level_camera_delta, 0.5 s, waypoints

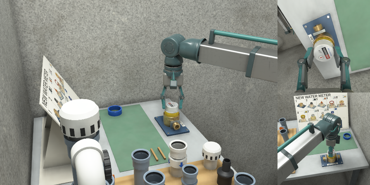R 118 506 992, 1 100 0, -100 1 4, 47. Camera 594, -1 42 91, 100 1 0

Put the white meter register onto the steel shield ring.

R500501500499500501510
